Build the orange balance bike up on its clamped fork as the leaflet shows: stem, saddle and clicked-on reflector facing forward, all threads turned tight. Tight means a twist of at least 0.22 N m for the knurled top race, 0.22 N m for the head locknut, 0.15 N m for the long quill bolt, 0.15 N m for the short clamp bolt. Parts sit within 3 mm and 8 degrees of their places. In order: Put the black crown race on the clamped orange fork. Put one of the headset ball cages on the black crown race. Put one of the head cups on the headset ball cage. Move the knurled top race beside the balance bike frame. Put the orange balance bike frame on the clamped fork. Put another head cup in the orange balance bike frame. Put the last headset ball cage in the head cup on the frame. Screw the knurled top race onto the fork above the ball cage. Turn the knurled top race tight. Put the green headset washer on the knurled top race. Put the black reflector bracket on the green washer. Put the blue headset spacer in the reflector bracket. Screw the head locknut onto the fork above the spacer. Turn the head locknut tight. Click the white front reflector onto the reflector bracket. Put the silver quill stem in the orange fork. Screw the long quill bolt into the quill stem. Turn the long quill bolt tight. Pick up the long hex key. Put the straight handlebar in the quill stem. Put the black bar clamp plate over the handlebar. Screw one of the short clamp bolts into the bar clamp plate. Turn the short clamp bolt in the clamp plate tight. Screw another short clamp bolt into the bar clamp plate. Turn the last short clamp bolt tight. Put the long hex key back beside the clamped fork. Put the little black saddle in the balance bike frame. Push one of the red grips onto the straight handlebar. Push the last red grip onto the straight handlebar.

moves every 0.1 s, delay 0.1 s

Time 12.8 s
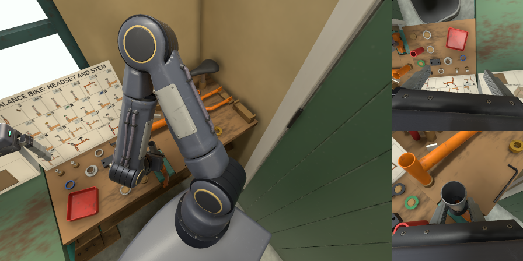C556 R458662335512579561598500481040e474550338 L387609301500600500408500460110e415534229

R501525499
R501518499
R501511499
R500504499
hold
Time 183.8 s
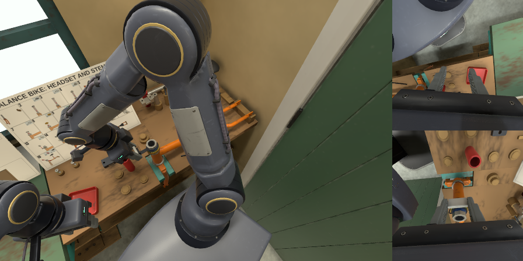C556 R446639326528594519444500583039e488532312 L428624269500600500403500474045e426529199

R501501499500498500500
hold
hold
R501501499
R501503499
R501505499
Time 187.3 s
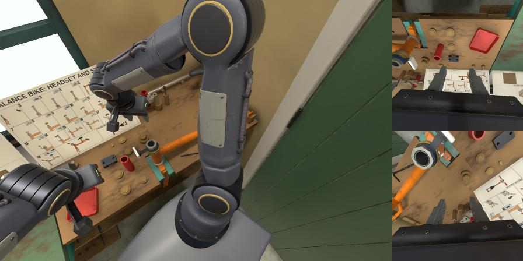C556 R445632356502597524400502501049e505531319 L423623296480591536413500451045e426528208

R500508525496461499500
R500508525497462498500
R500507525497462498500
R501507524497462498500
R501508525497461497500
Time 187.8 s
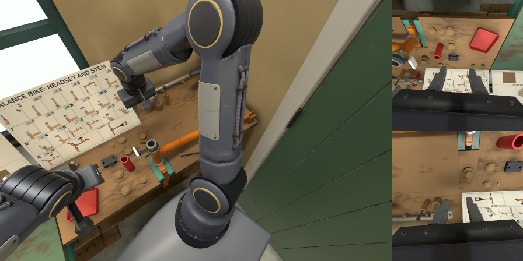C556 R445636370491599513424502435036e506534326 L423623296479590537413500450045e426528208

R501508525498461496500
R502508525499461496500
R503508527499461496500
R503509530499461496500
R502510533499462496500
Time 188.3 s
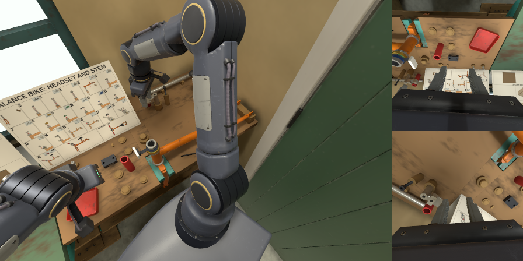C556 R446641385492600502486501401036e503542339 L423623295479590537413500450045e426528208

R503512538500462496500
R503513542502463496500
R503514542502466496500
R502514530501476497500
R502514517501486499500
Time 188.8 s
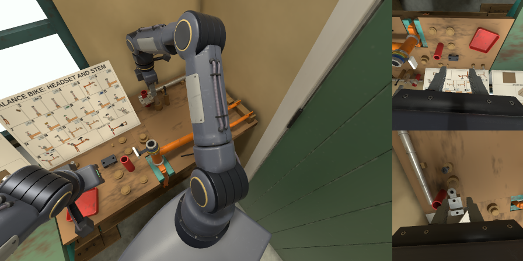C556 R448649406499600499549500413036e498556353 L423623295479590537413500450045e426528208

R501508506
hold
R500498498501500500500
hold
R500499499
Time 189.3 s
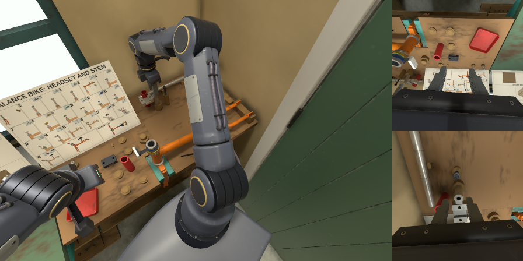C556 R448652409500600500556500417036e497560356 L423623295479590537413500450045e426528208

hold
R500500499
R500505498
R501512498500501500500
R501516499
R501516499
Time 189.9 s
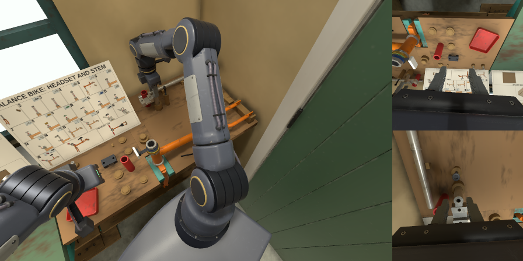C556 R448656409500600500556500417036e496561357 L423623295479590537413500450045e426528208

R501515498
R501512498500501500500
R500506499
R500501499
hold
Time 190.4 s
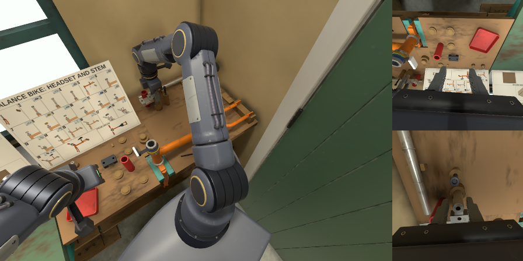C556 R448662409500600500555500416036e495564359 L423623295479590537413500450045e426528208

R500499499500500500474
R500499499
hold
hold
hold
hold
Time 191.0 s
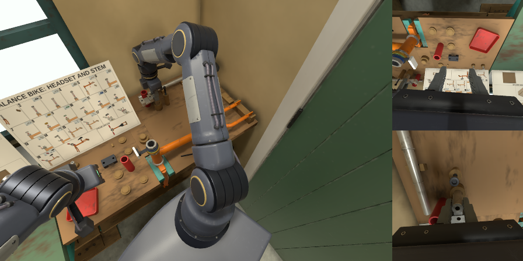C556 R448662409500600499555499416021e495564359 L423623295479590537413500450045e426528208

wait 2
R500487499
R500476499
R500468499
R500466496
R502467482
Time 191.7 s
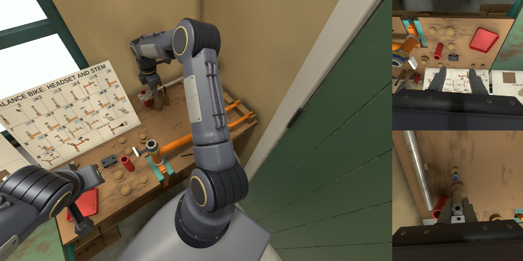C556 R448654409500600500555500416021e496561357 L423623295479590537413500450045e426528208

R504471466
R506472454
R506472448499499501500
R507473446
R507473446499500501500
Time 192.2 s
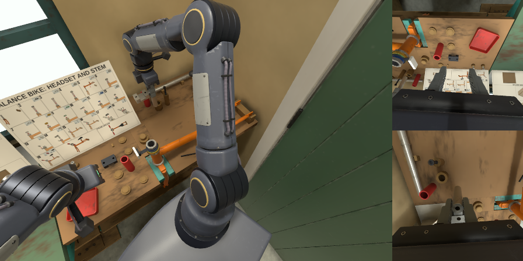C556 R450639391499600500555501417021e504546344 L423623295479591537413500450045e426528208

R506473447499500501500
R506472446
R507472446498499501500
R507472446
R507472445499500501500
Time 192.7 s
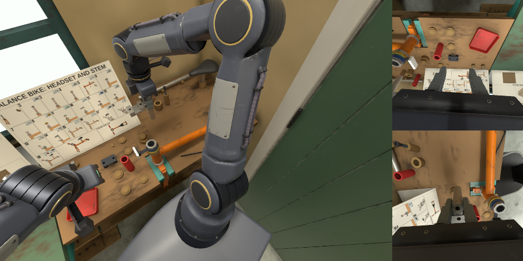C556 R453625363497600499556501417021e516534326 L423623295479591537413500450045e426528208

R506473446499500501500
R506477450
R505485457498499501500
R503500472
R501511486
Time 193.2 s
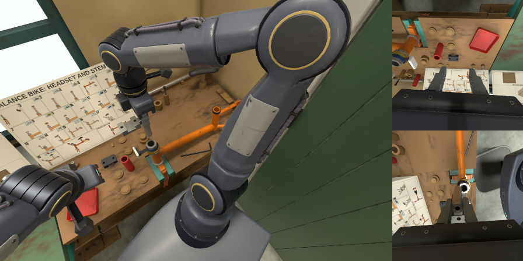C556 R456613337495600498557501418021e529531311 L423623296479590537413500450045e426528208

R500509495
hold
R501499499
hold
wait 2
R500500499501500500500
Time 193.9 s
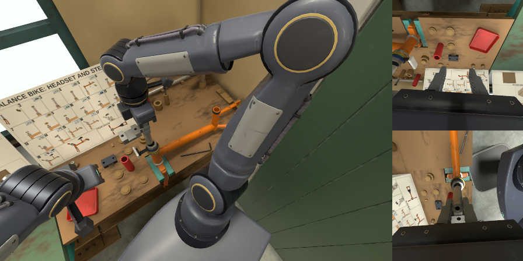C556 R457616333495600497557500418021e529531310 L423623296479590537413500450045e426528208

R501502499501500499500
R501504499501500499500
R501505499501500499500
R500505499
R500505499
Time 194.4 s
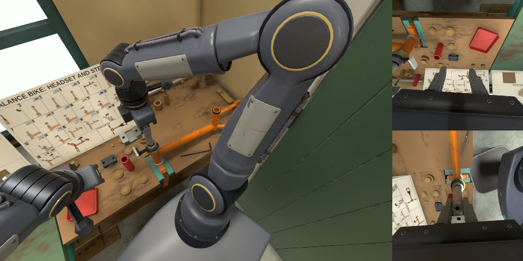C556 R457618333497600499557500418021e528531311 L423623296479590537413500450045e426528208

R500504499
R501504499
R501504499
R500499499
hold
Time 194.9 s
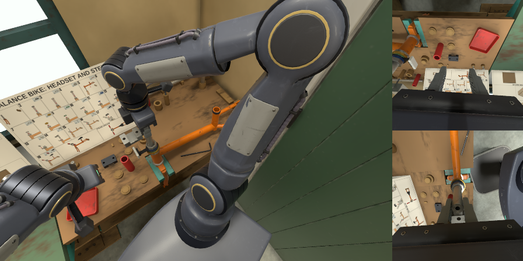C556 R457620333497600499557501418021e527531312 L423623296479590537413500450045e426528208

hold
R501499499
hold
hold
R501499499500503500500
R501500499500510500500
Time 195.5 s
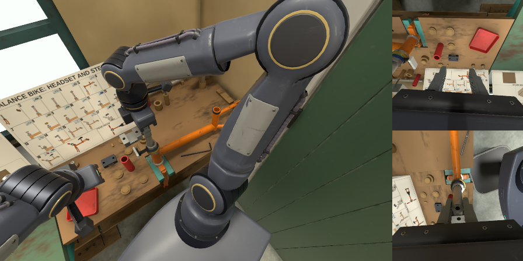C556 R457620333497600499557501418021e528531312 L423623296479590537413500450045e426528208

R501501499500510500500
R502501499500499500500
R501500500500487500500
R501500500500482500500
R501500500501487500500
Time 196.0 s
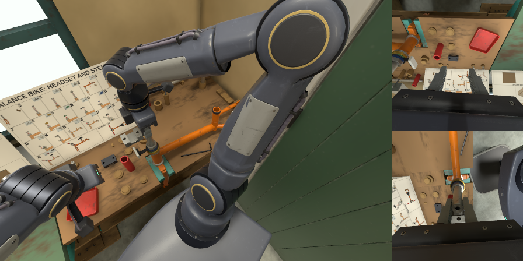C556 R457620333497600498556500417021e528531312 L423623296479590537413500450045e426528208

R500501500501501500500
R500501500501513500500
R500501500500518500500
R500500499500513500500
R500500498501499500500
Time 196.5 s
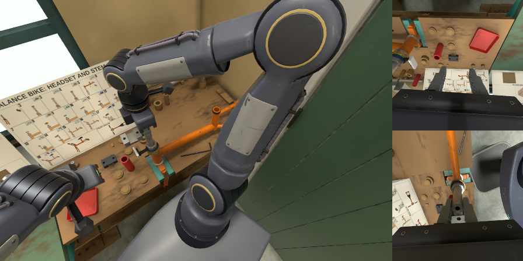C556 R457621333497600498549500413021e527531312 L423623296479590537413500450045e426528208

R500501498501487500500
R500501498500482500500
R500501498500487500500
R499501499500501501500
R499502499500513501500
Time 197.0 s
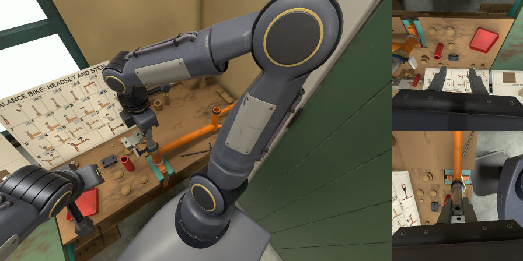C556 R457622333497600499564501423021e527531313 L423623296479590537413500450045e426528208

R499501500500518501500
R500501500500513501500
R500501500500499501500
R501501499500490501500
R501500499500492500500
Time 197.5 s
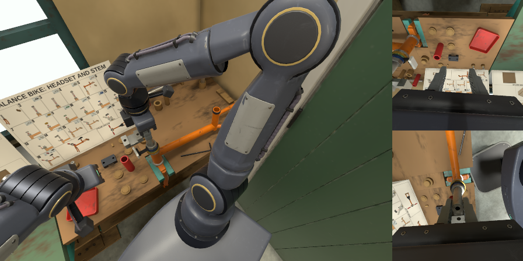C556 R457623333497600499553500415021e526531313 L423623296479590537413500450045e426528208

hold
hold
R500504499
R501510499
R501514500500500501500
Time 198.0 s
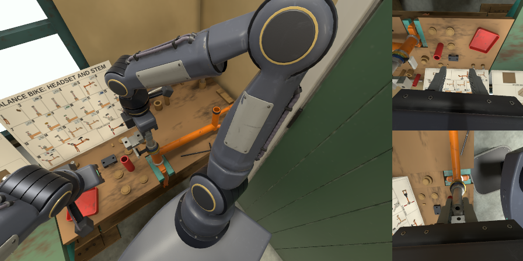C556 R457624333497600498557500418021e526531314 L423623296479590537413500450045e426528208

R500514500
R500511500
R500509499
R500504499
hold
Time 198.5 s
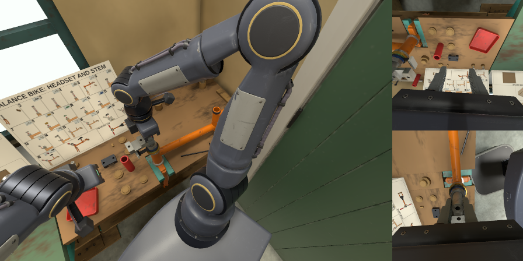C556 R457632333497600498557500418021e523531317 L423623296479590537413500450045e426528208

hold
R500499500
R500500500
R500502500
R500503500
R500503500
hold
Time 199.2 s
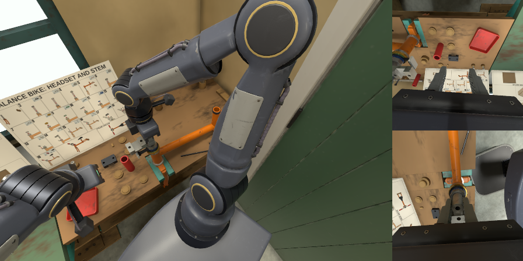C556 R457633333497600498557500418021e522531318 L423623296479590537413500450045e426528208

R500498499
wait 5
R500500500500500500512
hold
hold
hold
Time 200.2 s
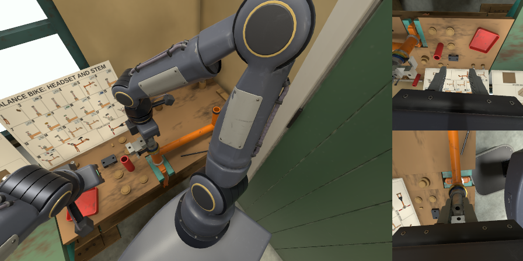C556 R457633333497600498557500418026e522532318 L423623296479590537413500450045e426528208

R501499499
hold
hold
hold
R501488499
R501476501
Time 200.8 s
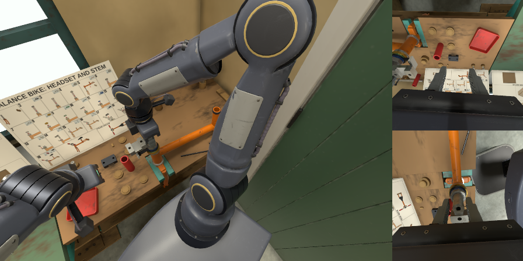C556 R457633333497600498557500418033e522531318 L423623296479590537413500450045e426528208

R500472512
R501475526501498500500
R501484542500497500500
R501492555500496499494
R502502559501495499500
